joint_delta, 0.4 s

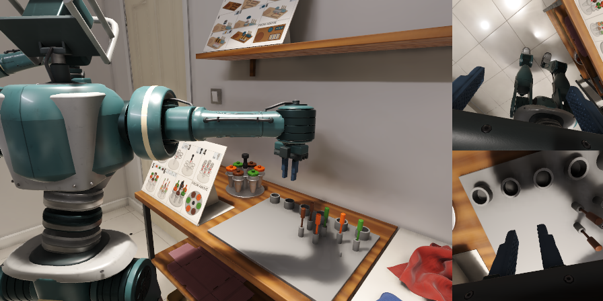R joints 80 98 -86 93 -89 84 -142, 320 -585 165, -1 0 -100, -69 -73 0, 27. L joints 124 49 -86 122 125 -102 78, 309 170 389, 0 0 -100, 0 -100 0, 110. Torso joints 465. Base. Camera -552 -432 511, 96 8 -28, 8 -100 -1

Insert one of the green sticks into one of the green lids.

R543604443462508492508500 L499500500501499501500500 T501
